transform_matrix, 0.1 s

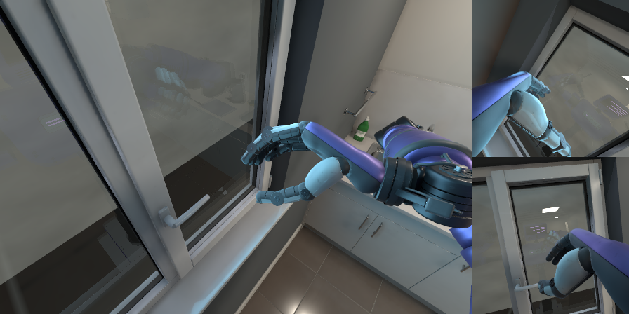R 645 -118 1705, 64 56 -53, 77 -45 45, 68, tips 27 33 218, 37 125 219, 7 129 219, -22 129 213, -48 133 191. L 656 429 1819, 77 -56 -32, -59 -81 -1, 168, tips 26 18 216, 37 -182 218, 7 -183 219, -22 -184 213, -49 -181 180. Camera 456 175 2072, 49 -56 -67, -75 -66 0
right matrix: -0.018 0.771 0.636 0.645 0.697 -0.447 0.561 -0.118 0.717 0.454 -0.529 1.705; gripper: 0.068; thumb: 0.027 0.033 0.218; index: 0.037 0.125 0.219; middle: 0.007 0.129 0.219; ring: -0.022 0.129 0.213; little: -0.048 0.133 0.191
left matrix: 0.255 -0.588 0.767 0.656 -0.194 -0.809 -0.555 0.429 0.947 -0.007 -0.320 1.819; gripper: 0.168; thumb: 0.026 0.018 0.216; index: 0.037 -0.182 0.218; middle: 0.007 -0.183 0.219; ring: -0.022 -0.184 0.213; little: -0.049 -0.181 0.180

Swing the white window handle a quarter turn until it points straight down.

right matrix: -0.059 0.757 0.650 0.658 0.785 -0.368 0.499 -0.095 0.617 0.540 -0.572 1.686; gripper: 0.050; thumb: 0.027 0.042 0.218; index: 0.037 0.113 0.219; middle: 0.007 0.117 0.219; ring: -0.022 0.117 0.213; little: -0.048 0.121 0.191
left matrix: 0.253 -0.590 0.766 0.656 -0.194 -0.807 -0.558 0.429 0.948 -0.007 -0.318 1.819
